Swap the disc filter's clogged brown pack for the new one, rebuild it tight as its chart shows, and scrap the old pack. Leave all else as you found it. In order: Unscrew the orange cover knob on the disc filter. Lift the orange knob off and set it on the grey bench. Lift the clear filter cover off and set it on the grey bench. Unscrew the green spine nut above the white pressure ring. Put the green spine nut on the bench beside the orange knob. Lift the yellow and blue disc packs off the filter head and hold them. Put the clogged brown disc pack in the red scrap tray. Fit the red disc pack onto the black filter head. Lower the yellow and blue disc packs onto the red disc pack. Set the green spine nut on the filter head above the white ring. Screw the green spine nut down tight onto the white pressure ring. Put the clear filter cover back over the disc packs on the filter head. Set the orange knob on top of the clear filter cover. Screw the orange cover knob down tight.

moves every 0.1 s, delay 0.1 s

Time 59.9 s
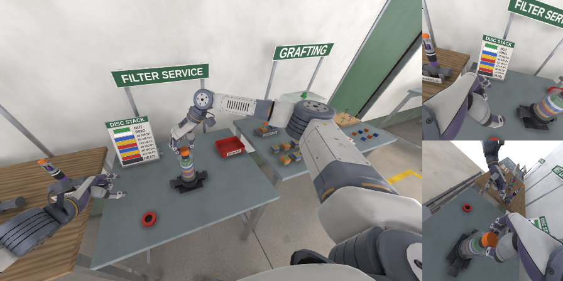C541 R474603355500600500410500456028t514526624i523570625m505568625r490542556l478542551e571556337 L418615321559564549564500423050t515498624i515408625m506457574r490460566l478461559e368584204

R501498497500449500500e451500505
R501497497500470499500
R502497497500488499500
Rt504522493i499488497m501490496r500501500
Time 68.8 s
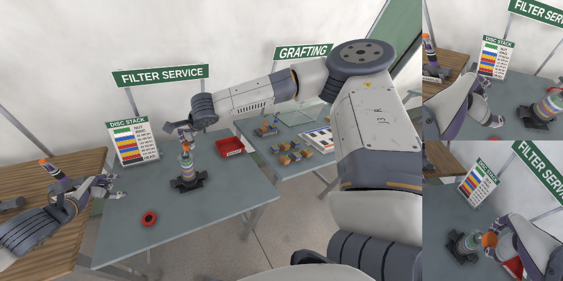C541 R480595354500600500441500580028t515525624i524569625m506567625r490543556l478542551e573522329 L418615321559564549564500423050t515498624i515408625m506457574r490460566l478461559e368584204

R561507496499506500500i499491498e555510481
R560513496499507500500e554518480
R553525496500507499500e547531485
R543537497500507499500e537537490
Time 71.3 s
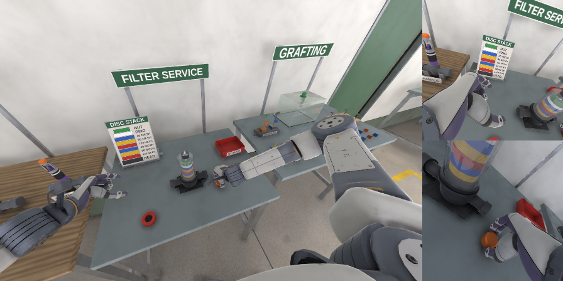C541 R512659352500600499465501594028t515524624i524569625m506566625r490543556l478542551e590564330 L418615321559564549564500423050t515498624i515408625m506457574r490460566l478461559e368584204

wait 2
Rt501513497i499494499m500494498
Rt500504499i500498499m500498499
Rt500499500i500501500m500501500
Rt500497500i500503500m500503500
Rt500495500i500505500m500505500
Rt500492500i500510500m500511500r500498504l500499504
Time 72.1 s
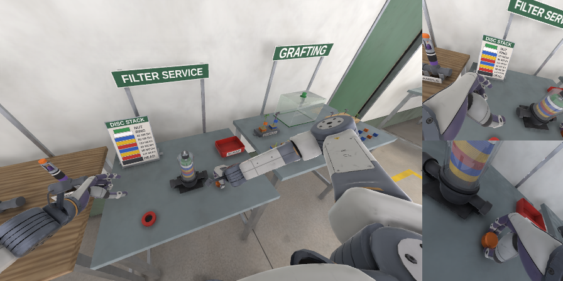C541 R512659352500600499465501594032t515522624i524570625m506568625r490543556l478542551e590565330 L418615321559564549564500423050t515498624i515408625m506457574r490460566l478461559e368584204

Rt500491500i500511500r500499504l500499503
Ri499510500m501506500r500498507l501498506
Rt500498500i499507500l501499503
Rt500502500r500500504l500500503
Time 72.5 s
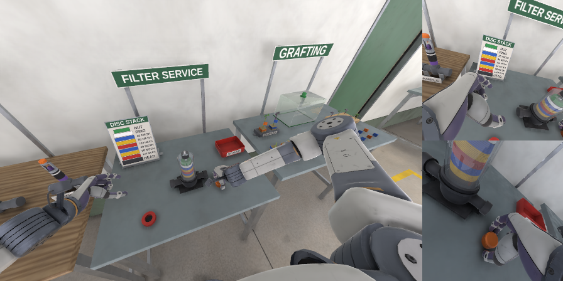C541 R512659352500600499465501594050t515513624i524579625m506578625r490542560l478540555e590565330 L418615321559564549564500423050t515498624i515408625m506457574r490460566l478461559e368584204

R500500500500501500500i500500501r500499504l501500503
R500494500t500506499i500498500m500499500
R500486500t501511499i500494500m500496500r500500499l501500500
R500469501t501515498i500492499m500494499r500500497l500500497e506481498
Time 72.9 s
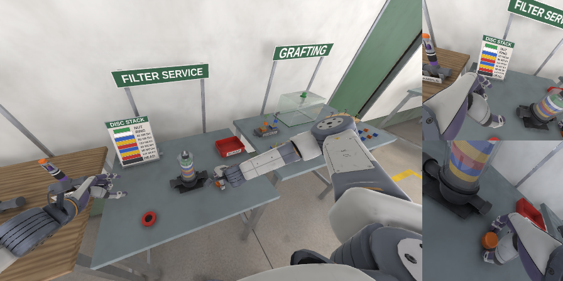C541 R512659352500600500466500594049t515516624i523581626m507578625r490540566l479539559e591565330 L418615321559564549564500423050t515498624i515408625m506457574r490460566l478461559e368584204

R500456500500501500500t500497500i501498500m500501500r500500501l500500501e509473497
R500445500t499492501m500503501r500500502l500500501e512469494 Le500500500
R500442499500502500500e514470492
R500440500500502500500l500500501e513469491
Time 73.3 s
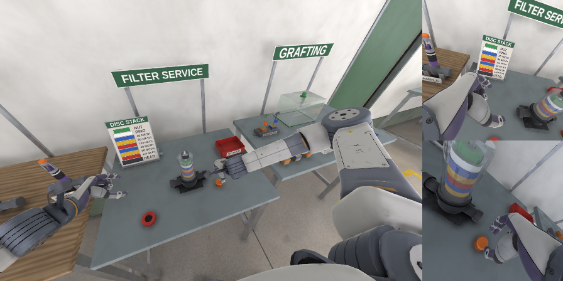C541 R512644352500600500467500594041t515520624i524577625m507576625r490540565l479539559e594556328 L418615321559564549564500423050t515498624i515408625m506457574r490460566l478461559e368584204

R500440500e512469490
R500439500500502500500e509470490
R499439500e507473490
R494440500499502500500e502472493
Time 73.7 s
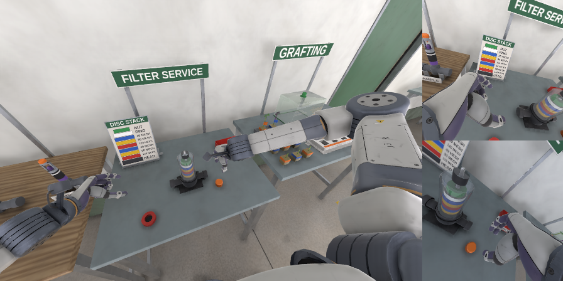C541 R512621352500600500469500595047t515516624i524577625m507578626r490540566l478539560e599544325 L418615321559564549564500423050t515498624i515408625m506457574r490460566l478461559e368584204

R487444501499502500500e492472498
R472452502500503499500
R459464503500503499500
R447479504500503500500
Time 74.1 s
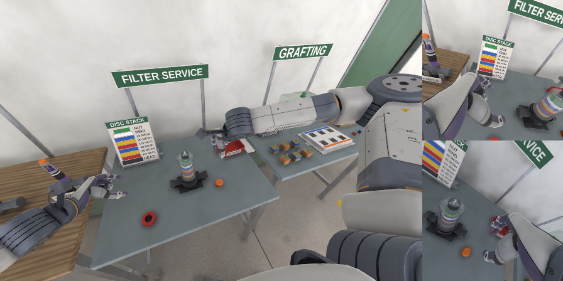C541 R507600352500600500472500596047t515516624i524578625m507578626r490540566l478539560e596534324 L418615321559564549564500423050t515498624i515408625m506457574r490460566l478461559e368584204

R442492505500503500500e440486521
R441501504500503500500e437490518
R444505504500503500500
R456514503
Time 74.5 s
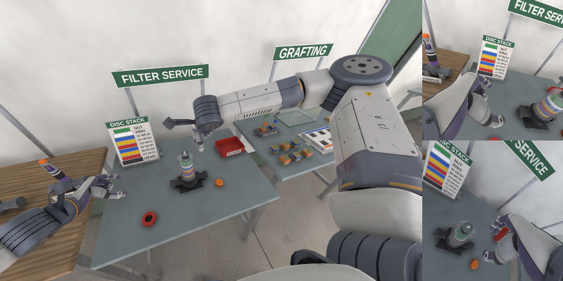C541 R487595354500600500476500597047t515516624i524578625m507578626r490540566l478539560e575528331 L418615321559564549564500423050t515498624i515408625m506457574r490460566l478461559e368584204

R470524502
R487531501
R496531500
R501524500e495510503
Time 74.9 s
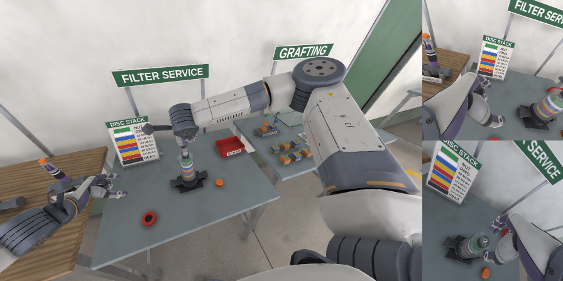C541 R474602354501600499478501598047t515516624i524578625m507578626r490540566l478539560e560531335 L418615321559564549564500423050t515498624i515408625m506457574r490460566l478461559e368584204

R500516500
R500508500
R500504500500501500500
hold
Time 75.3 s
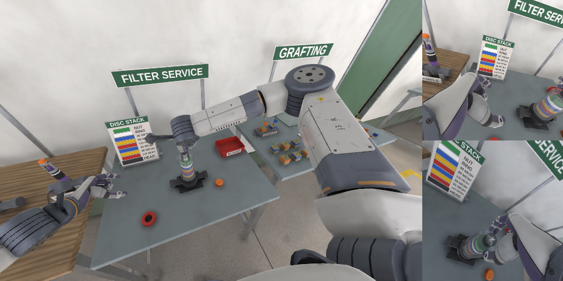C541 R474609354500600500478500597047t515516624i524578625m507578626r490540566l478539560e559534336 L418615321559564549564500423050t515498624i515408625m506457574r490460566l478461559e368584204

hold
hold
hold
Rt500507500i500494500m500494500
Rt500513500i500488500m500487500
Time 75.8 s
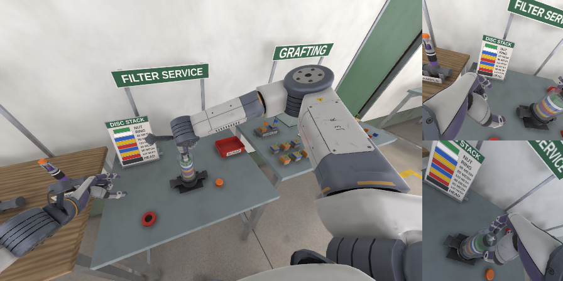C541 R474609354500600500479500598047t515516624i524578625m507578626r490540566l478539560e558535336 L418615321559564549564500423050t515498624i515408625m506457574r490460566l478461559e368584204

Ri500488500m500487500
Rt500511500i500489500
Rt501503499i499499500m500499499
Rt501510497i499497499m499497498r500500497l501500498
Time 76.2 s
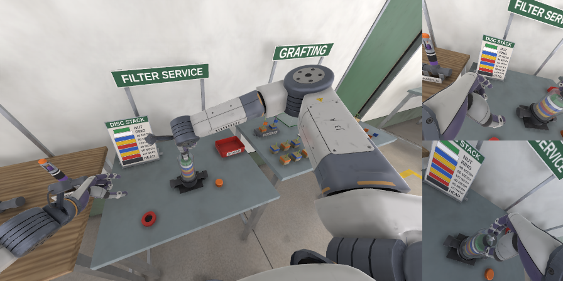C541 R474609354500600500479500598026t515526625i524567626m507566626r490540566l478539560e559535336 L418615321559564549564500423050t515498624i515408625m506457574r490460566l478461559e368584204

Rt502516494i498494497m499493496
Rt501510497i499496498m500495498l501500497
R500498500t501511497i499493498m500493498r500500497l501500497
R500492500
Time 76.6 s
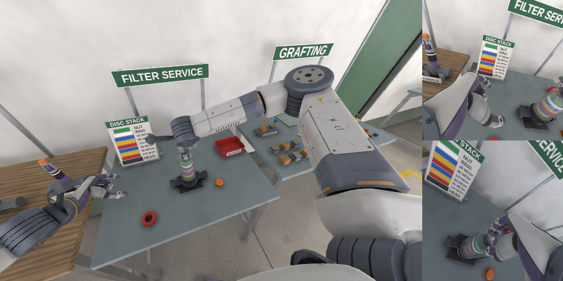C541 R474610354500600500479501598025t515527624i524568625m506566625r490540563l479540558e559535336 L418615321559564549564500423050t515498624i515408625m506457574r490460566l478461559e368584204

R499484500r500500497l501500498
R499471500t500512498r500500497l500500498
R499459500
R500451500t500515496i499492498m500493497r500501497l500500498e507474491
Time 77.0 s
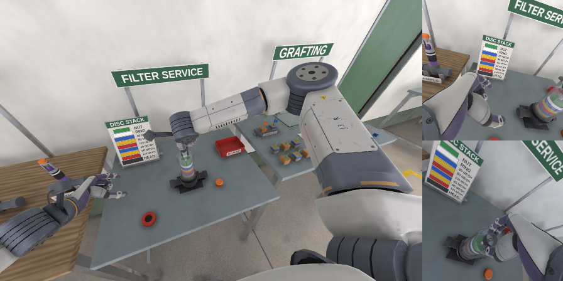C541 R474604354500600499479501598025t515527624i524567625m506566625r490540560l479540555e559532335 L418615321559564549564500423050t515498624i515408625m506457574r490460566l478461559e368584204

R500449499t501517495m500492497l500501498
R500450499i499491498r500501498
R500451499r500501498
R500450501r500501499l500501499e504479490
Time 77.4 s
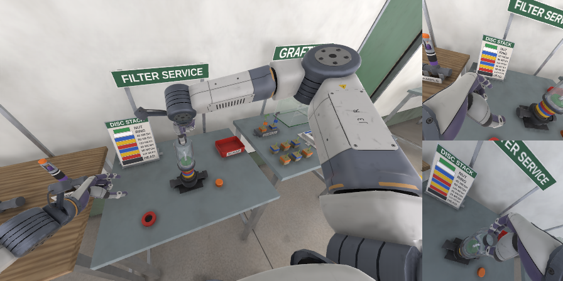C541 R474586354500600500479500598024t515527624i524567625m506566625r490541557l478540552e562524332 L418615321559564549564500423050t515498624i515408625m506457574r490460566l478461559e368584204

R500450501e503479490
R500452503r499502499l500501499e501480490
R498457506e499484492
R496470520500501500500e494492496
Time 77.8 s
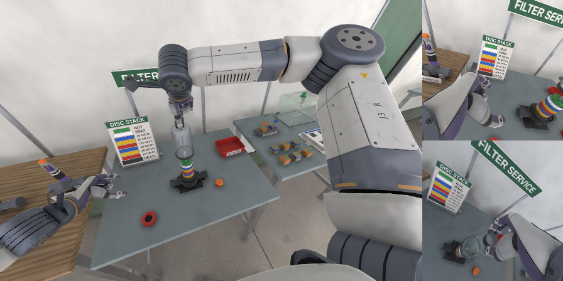C541 R474568355500600500479500598024t515527624i524567625m506566625r490542556l478541551e563516328 L418615321559564549564500423050t515498624i515408625m506457574r490460566l478461559e368584204

R493483534e489500501
R490496549500502500500e483508506
R489503556500502500500e478512508
R488509558501503500500e474515509
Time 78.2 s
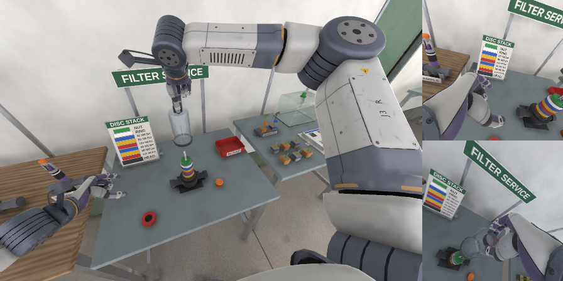C541 R471560368500600499480501598024t515527624i524567625m506566625r489543556l478542551e557516329 L418615321559564549564500423050t515498624i515408625m506457574r490460566l478461559e368584204

R489514555501503500500e474517508
R491527546501503500500e476521509
R493540534501503501500e483525510
R496553520e492525510
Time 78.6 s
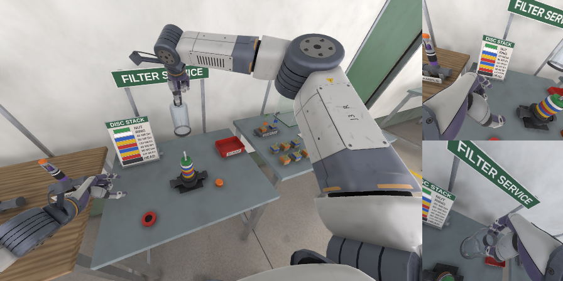C541 R467565386500600499483501599024t515527624i524567625m506566625r489543556l478542551e549521331 L418615321559564549564500423050t515498624i515408625m506457574r490460566l478461559e368584204

R499558509501503500500e497525509
R500560501e499525508
R500559499500503500500e498526507
R500560499e498525506
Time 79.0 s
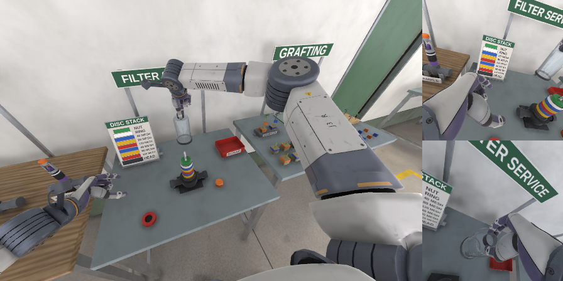C541 R466586391501600500487500599024t515527624i524567625m506566625r489543556l478542551e547531335 L418615321559564549564500423050t515498624i515408625m506457574r490460566l478461559e368584204

R500560499500502500500e496525505
R500558500501502500500e494528505
R500553500e493527504
R500540500500502500500e494520502
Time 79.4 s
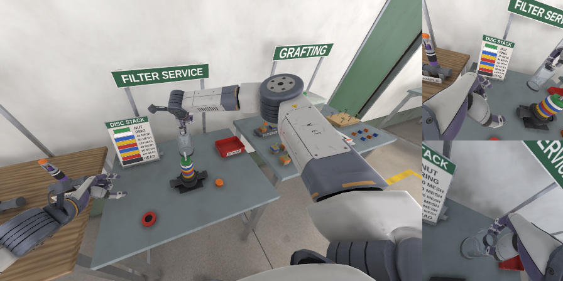C541 R466608391500600500489501599024t515527624i524567625m506566625r489543556l478542551e545541337 L418615321559564549564500423050t515498624i515408625m506457574r490460566l478461559e368584204

R500525500
R500511500
R500504499
hold
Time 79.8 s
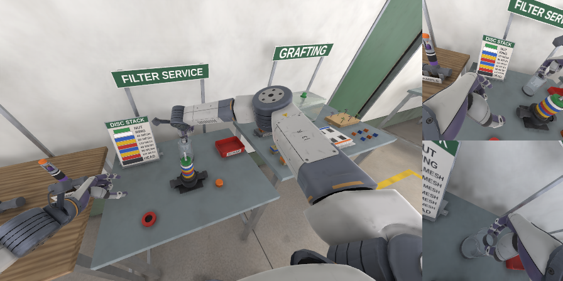C541 R466621391500600499491501600024t515527624i524567625m506566625r489543556l478542551e543548338 L418616321559564549564500423050t515498624i515408625m506457574r490460566l478461559e368584204

hold
R500499500
R500500500
R500503500
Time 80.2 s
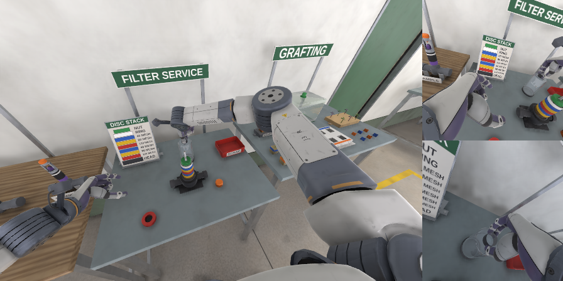C541 R466621391500600500491501600024t515527624i524567625m506566625r489543556l478542551e543548338 L418616321559564549564500423050t515498624i515408625m506457574r490460566l478461559e368584204

R500507500
R500510500
R500510500
hold
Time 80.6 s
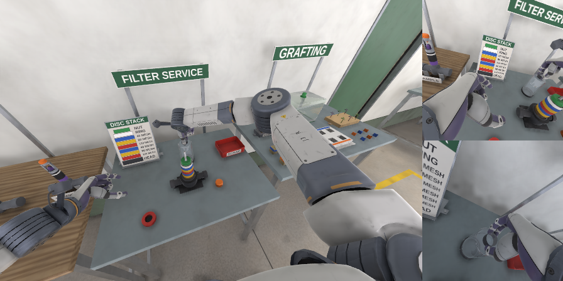C541 R466623391500600499491501600024t515527624i524567625m506566625r489543556l478542551e543549338 L418616321559564549564500423050t515498624i515408625m506457574r490460566l478461559e368584204

hold
R500501499
hold
hold
R500501500t500508498i499496499m500496499
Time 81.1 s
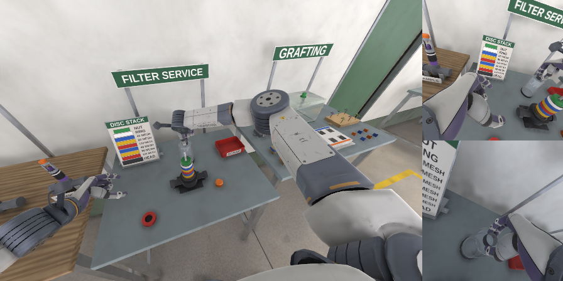C541 R466624391500600500491500600024t514527624i524567625m506566625r489543556l478542551e542550338 L418616321559564549564500423050t515498624i515408625m506457574r490460566l478461559e368584204

Rt500499500i500499500m500499500
Rt500498500i500502500m500502500
Rt500496500i500504500m500504500
Rt500491500i500511500m500512500r500499502l500499501
Rt501485500i500517500m500518500r501497503l501497503
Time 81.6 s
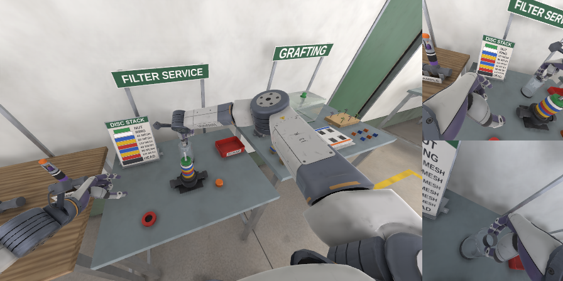C541 R466625391500600500491501600030t514524624i524569625m506568625r489543556l478542551e542550338 L418616321559564549564500423050t515498624i515408625m506457574r490460566l478461559e368584204

Rt501488500i499518499m500518499r500499505l500499504
Rt501494500i499514499m500514499r500499503l501499503
Ri500501500m500507499r500501505l500501504
Ri500496501m500497501r500499505l501499504
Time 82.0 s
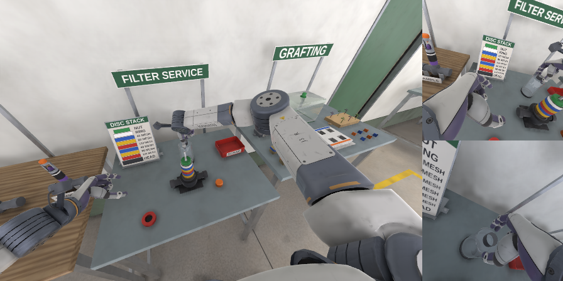C541 R466625391500600500491501600062t515511624i523589625m506588625r490541560l478540555e542550338 L418616321559564549564500423050t515498624i515408625m506457574r490460566l478461559e368584204

R500496500i500494501m500494501r500499505l501499504
R500489500m500494501
R500476500500503501500
R500464500500506501500e499479498
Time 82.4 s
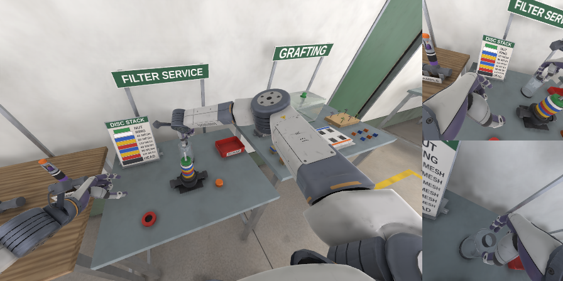C541 R466622391500600500491500600057t515511624i523583626m506583625r490540566l479539559e543549338 L418616321559564549564500423050t515498624i515408625m506457574r490460566l478461559e368584204

R500455500500512500500
R499455499500516499500
R500460497500520499500
R501466495500521500500
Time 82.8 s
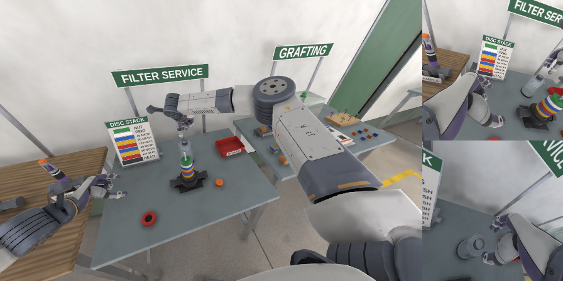C541 R466606391500600500508500600056t515512624i523583626m506583626r490540566l479539559e541541337 L418615321559564549564500423050t515498624i515408625m506457574r490460566l478461559e368584204

R502473490500521500500
R503480485500521500500e488486494
R504487479500521500500
R505494475500521499500
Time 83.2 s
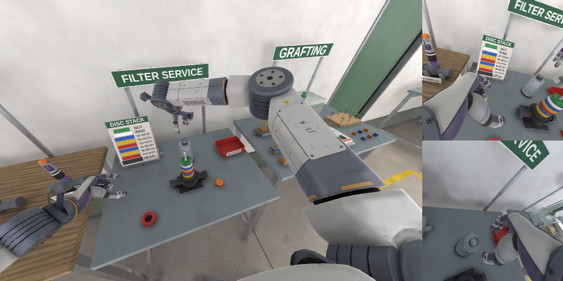C541 R467596387499600500535500594056t515512624i523583626m506583626r490540566l479539559e536536335 L418615321559564549564500423050t515498624i515408625m506457574r490460566l478461559e368584204

R505498472500521499500
R506501471500521499500
R506502471500521500500
R506502470500521500500e493498498
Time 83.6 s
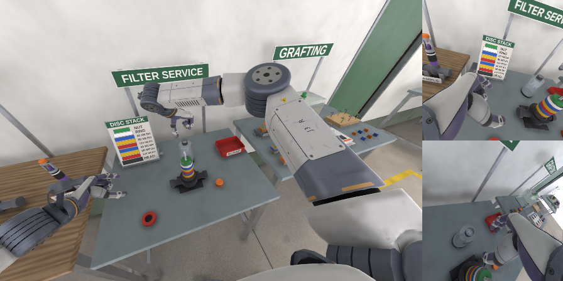C541 R469595377500600501559500580056t515512624i523583626m506583626r490540566l479539559e534533333 L418615321559564549564500423050t515498624i515408625m506457574r490460566l478461559e368584204

R506503469499521500500e493498498
R506502469499521500500
R506503469499521500500e494499498
R506503470500521500500e493494496
